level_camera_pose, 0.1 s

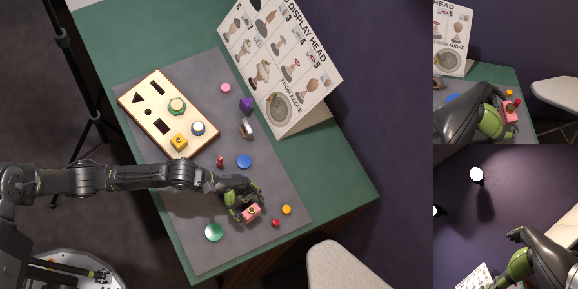R -113 1076 -40, 31 3 95, 92 -28 -29, 96, tips 15 -12 123, 21 106 124, 4 106 125, -13 107 122, -28 104 102. L 136 1409 363, 48 64 -60, -78 0 -62, 39, tips 15 -10 125, 15 -85 126, 6 -43 74, -10 -40 66, -21 -39 60. Base. Camera 1486, 3 93 36, 100 -3 0
R472769240531503595592472471096t500500500i500500500m500500500r500500500l500500500 L534852341548564440422500438039t500500500i500500500m500500500r500500500l500500500 B500500500

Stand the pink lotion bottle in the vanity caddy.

L534853341548564440422500438035t500497500i500504500
